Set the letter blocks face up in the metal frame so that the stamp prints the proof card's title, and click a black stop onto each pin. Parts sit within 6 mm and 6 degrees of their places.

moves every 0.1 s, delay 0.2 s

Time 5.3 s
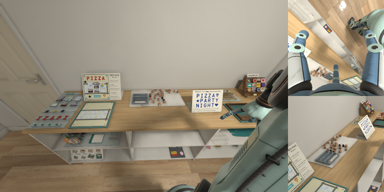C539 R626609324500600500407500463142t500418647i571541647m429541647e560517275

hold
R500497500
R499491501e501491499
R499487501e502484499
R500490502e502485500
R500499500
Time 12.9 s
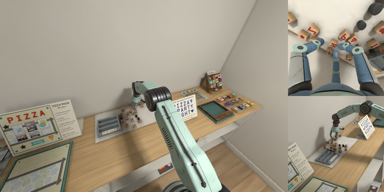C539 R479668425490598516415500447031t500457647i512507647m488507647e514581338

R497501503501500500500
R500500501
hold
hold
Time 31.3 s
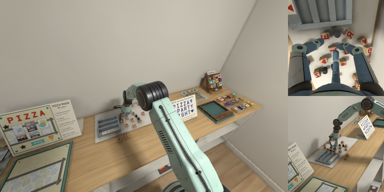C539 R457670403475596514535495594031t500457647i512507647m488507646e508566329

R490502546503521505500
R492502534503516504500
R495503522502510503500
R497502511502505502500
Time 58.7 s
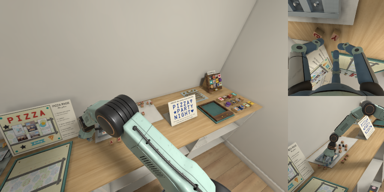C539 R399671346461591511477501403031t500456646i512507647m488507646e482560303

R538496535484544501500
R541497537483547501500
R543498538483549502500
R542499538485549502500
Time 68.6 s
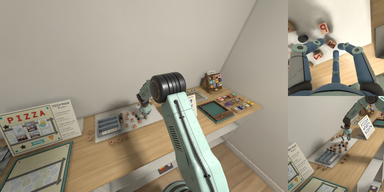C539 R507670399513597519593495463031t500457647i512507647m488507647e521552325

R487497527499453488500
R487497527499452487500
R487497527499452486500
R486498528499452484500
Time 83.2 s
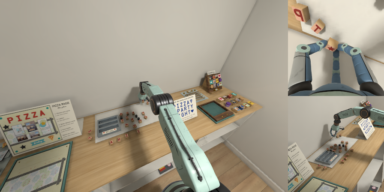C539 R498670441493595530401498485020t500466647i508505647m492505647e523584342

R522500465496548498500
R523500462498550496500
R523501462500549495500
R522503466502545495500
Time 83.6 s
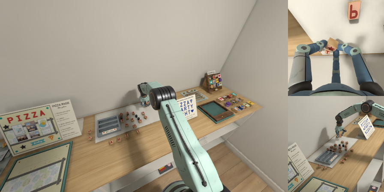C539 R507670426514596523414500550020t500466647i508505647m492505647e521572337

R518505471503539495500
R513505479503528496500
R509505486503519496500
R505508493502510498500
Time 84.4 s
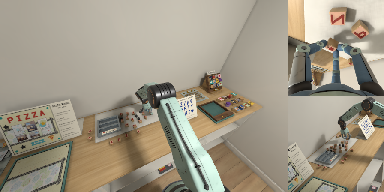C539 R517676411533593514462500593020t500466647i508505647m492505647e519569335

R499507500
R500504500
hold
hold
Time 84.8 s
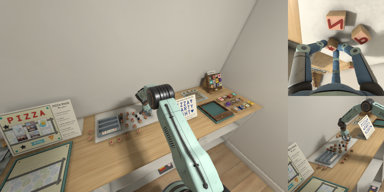C539 R517679411533593514462500593020t500466647i508505647m492505647e519571336

R500500500t500489500i502501500m498501500
Rt500481499i504502500m496502500
Rt500478498i505503500m495503500
Rt500492499i502502500m498502500
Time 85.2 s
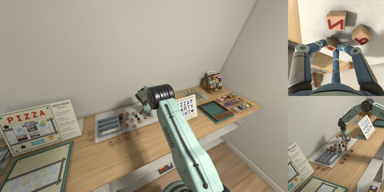C539 R517679411533593514462500593024t500461647i509505646m491505647e519570336

Rt500505501i501500500m499500500
Rt500510501i499499500m501499500
Rt500508501
hold
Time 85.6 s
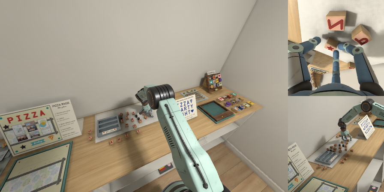C539 R517679411533593514462500593034t500452646i512507646m488507647e519570336

Rt500502500
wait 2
R500494500
R500488500
R500483500
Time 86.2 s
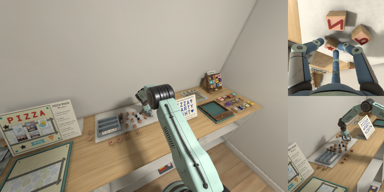C539 R517679411533593514462500593030t500457647i511507646m489506647e519570335

R500481501500501500500
R502484507503507503500
R505489515506514507500
R508494524510523513500
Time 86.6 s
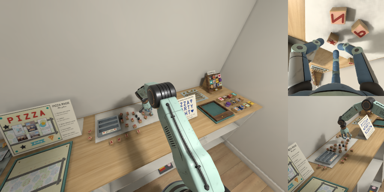C539 R517671412533594514464499593030t500457646i511507646m489506647e520566334

R509496531513531517500
R511497536513536521500i501500500
R511498539513539524500
R512500540511540525500
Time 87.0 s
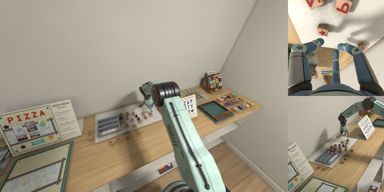C539 R520669423519596519504480598030t500457646i511507646m489506647e527569337

R512501540508540525500
R511503536506536524500
R509505531504531522500
R507506523503523517500
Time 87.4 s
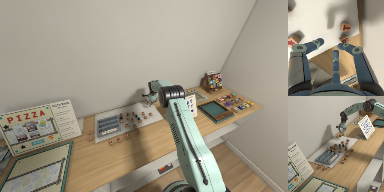C539 R524669440498596528564480574031t500457646i512507646m489506647e536579343

R504507515502514511500
R502504508501507506500
hold
hold
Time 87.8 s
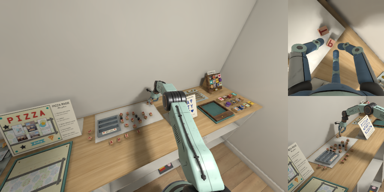C539 R527671449487593533586494550031t500457646i512507646m489506647e540587346

hold
Rt500506500
hold
hold
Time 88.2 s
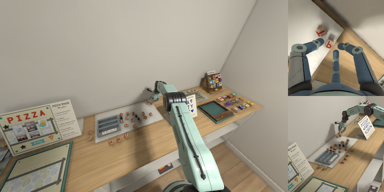C539 R527671449486593533587495550030t500458647i512507646m489506647e540587346

hold
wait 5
R499501500497496499500
R499501500495492497500
R499503500497493498500
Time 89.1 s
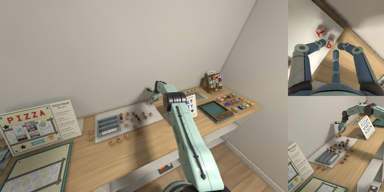C539 R527671449486593533586495550027t500462647i512507646m489506647e540589346

R499504500
R500509499
R500515499
R500515500
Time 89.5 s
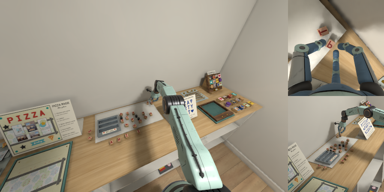C539 R526673449486595528582495557027t500462647i512507646m489506647e540594347

R500512501
R500507500
R500505500
R500502500
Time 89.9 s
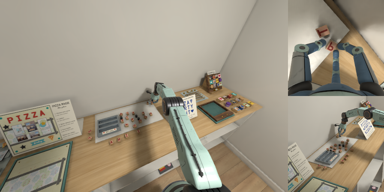C539 R526678449486595528582495557027t500462647i512507646m489506647e540597347

hold
hold
Rt500509500i496498500m503498500
hold
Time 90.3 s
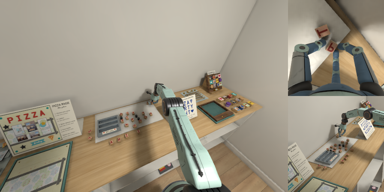C539 R526679449486595528582495557027t500462647i512507646m489506647e540598347

Rt500507500m502499500
Rt500503500
Rt500505500
Rt500506499i498498499m502498499
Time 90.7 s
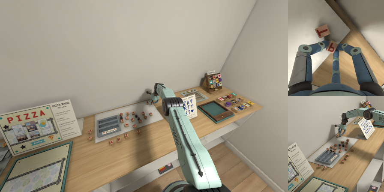C539 R526679449486595528582495557018t500470647i509506647m491506647e540598347

Rt500507498i498497499
Rt500507498i498496499m502497498
Rt500507497i498495499m502496498
Ri498494498m502495497
hold
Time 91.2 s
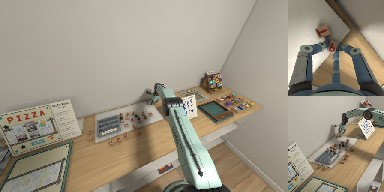C539 R526679449486595528582495557016t500472647i508506647m492506647e540598347

hold
R500494500
R500487500
R500481500
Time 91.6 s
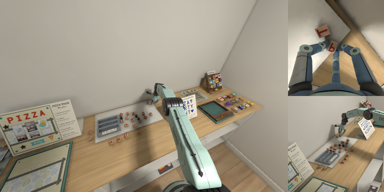C539 R526678449486595528582495557016t500471647i508505647m492505646e540597347

R500479499499499499500
R498484493499493497500
R494492484499485495500
R491496474498474492500
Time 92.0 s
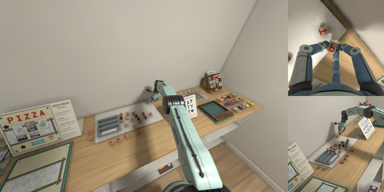C539 R526671448486595527579494560016t500471647i508505647m492505646e540591346

R488498466497465489500
R486499460496459489500
R484499456495456489500
R485500455494454490500
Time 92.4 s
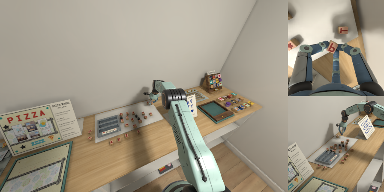C539 R521670434489598518542488590016t500471647i508505647m492505646e536577342

R485500456493455492500
R485500456493454494500
R484500456492454496500
R484501455491453497500
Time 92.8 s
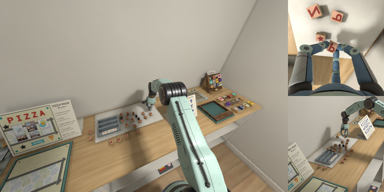C539 R515670417494600506482493598016t500471647i508505647m492505646e532568338

R484500455491453499500
R484500456491454501500
R484500457490455502500
R484500455490453504500
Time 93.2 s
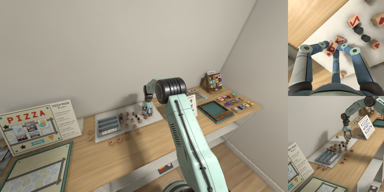C539 R508670395498599489419505558016t500471647i508505647m492505646e526559332

R485500456489455505500
R486502460490459506500
R488506466491465506500
R491506475492474505500
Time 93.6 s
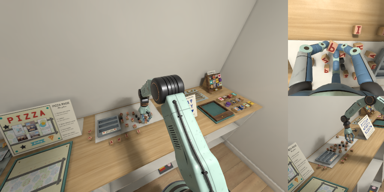C539 R501670376503597476400502495016t500471647i508505647m492505646e521555328

R494505484494483504500
R497509492
R499514497499498501500
R500517500
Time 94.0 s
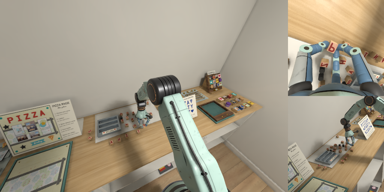C539 R499673368505595469405495468016t500471647i508505647m492505646e518556327

R500517500
R500513500
R500508500
R500503500
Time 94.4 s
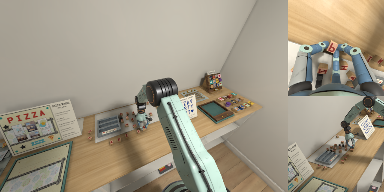C539 R498680368505595469406494468016t500471647i508505647m492505646e517560330

R500502500
hold
hold
hold
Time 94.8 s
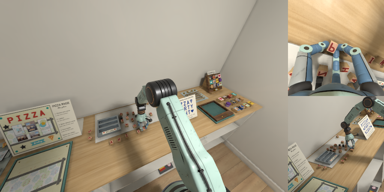C539 R498681368505595469406494468016t500471647i508505647m492505646e517561330

Rt500480499i503502500m494503500
Ri504502500m491505499
Rt500479499i505504501
Rt500494500i502501500m498501501
Rt500503501m502499502
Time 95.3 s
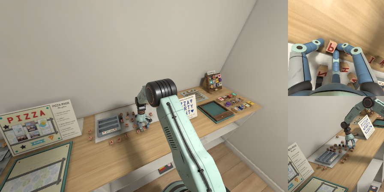C539 R498681368505595469406494468036t500452646i512507647m485509645e517561330

Rt500507501m504498502
hold
Rm502499500
Rt500501500
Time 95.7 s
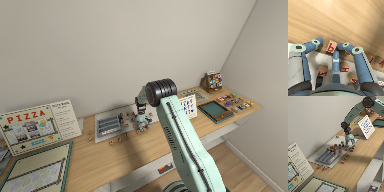C539 R498681368505595469406494468033t500456647i512507647m487508647e517561330

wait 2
R500493500
R500485500
R500479500
R500477502501500500500
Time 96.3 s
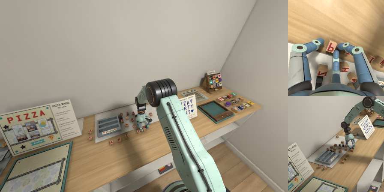C539 R498679368505595469406494468032t500456647i512507647m488507647e518559329

R501483510503501500500
R503491520505503499500
R505497533508505499500
R505498544511507500500
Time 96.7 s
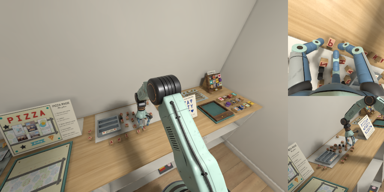C539 R499671370505596471405495468032t500456647i512507647m488507647e519555327

R506499551513508500500
R507500555515508501500
R507501557516509501500
R507500557516509501500
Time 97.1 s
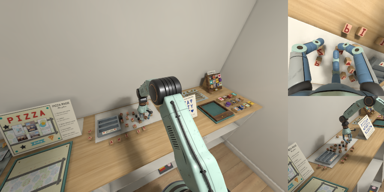C539 R501670391503599487402501478032t500456647i512507647m488507647e522560331

R507501557515509502500
R507501558515509503500
R507501557516509503500
R507501556516509503500
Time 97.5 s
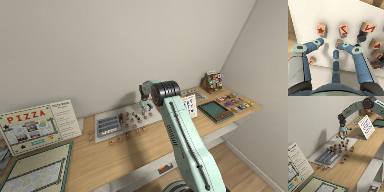C539 R505670416501600508400502492032t500456647i512507647m488507647e524570337

R506502551514508504500
R505503544512506503500
R504503533510505502500
R503502522507503502500
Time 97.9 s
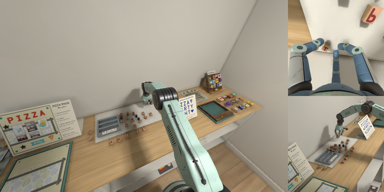C539 R507671436499597526400498503032t500456647i512507647m488507647e526579341

R501501512
R500501504502501501500
hold
hold
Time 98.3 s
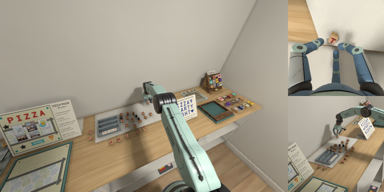C539 R509672447498594535400495507032t500456647i512507647m488507647e527587344

hold
R500502501500501497500
R499504502500502494500
R499510501
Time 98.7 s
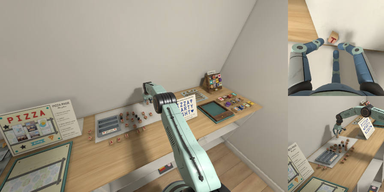C539 R509672447498593536400495508032t500456647i512507647m488507647e527588344

R500515500
R501515500
R501512500
R500507500
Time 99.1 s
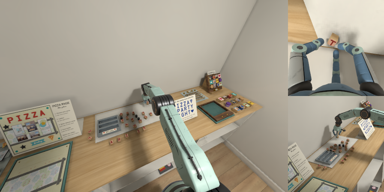C539 R509676448503593536400500510032t500456647i512507647m488507647e525593344

R500504500
hold
R500501500
hold
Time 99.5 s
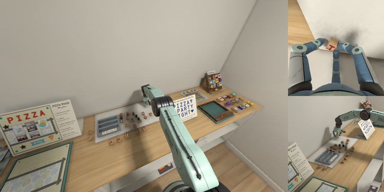C539 R509679448503593536400500510032t500456647i512507647m488507647e525594345

hold
Rt500515500i496498500m503498500
hold
Rm503498500
hold
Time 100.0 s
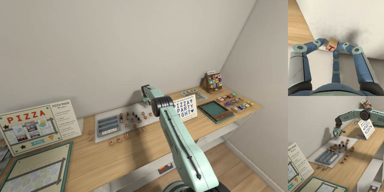C539 R509679448503593536400500510024t500465647i511506647m489506647e525594345

Rt500504499
Rt500506499m502498499
Rt500507498i499498498m503497498
Rt500507498i499497498m503496498
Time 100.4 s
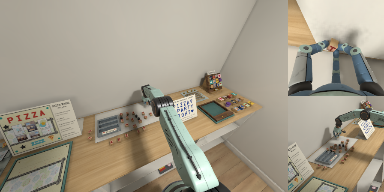C539 R509679448503593536400500510018t500470647i509506647m491506647e525594345

Rt500507498i499496498m503495497
Ri498495499m503494497
hold
hold
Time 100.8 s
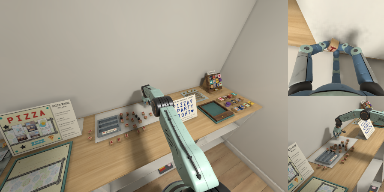C539 R509679448503593536400500510017t500472647i509506646m492506647e525594345

R500494500
R500487500
R500480500
R500479499499501500500
